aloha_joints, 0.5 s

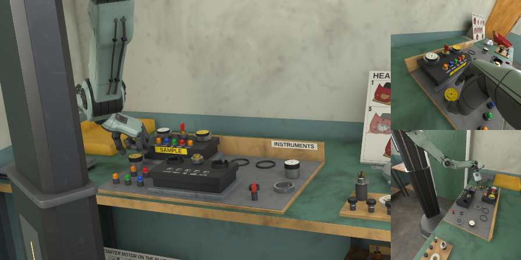R joints -80 34 50 -41 -86 126, 337 597 83, 19 28 -94, 81 -58 -1, 33, tips 19 21 149, 19 92 150, 8 53 89, -13 49 80. Torso joints 815. Base. Camera -476 -1279 747, 47 83 -29, 85 -51 -9
[-1.397, 0.602, 0.866, -0.713, -1.503, 2.203, 0.28, 0.019, 0.021, 0.149, 0.019, 0.092, 0.150, 0.008, 0.053, 0.089, -0.013, 0.049, 0.080, 0.815, 0.000, 0.000, 0.000]

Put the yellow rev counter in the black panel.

[-1.395, 0.659, 0.680, -0.732, -1.406, 2.281, 0.21, 0.019, 0.027, 0.149, 0.019, 0.087, 0.150, 0.007, 0.052, 0.088, -0.013, 0.049, 0.080, 0.815, 0.000, 0.000, 0.000]
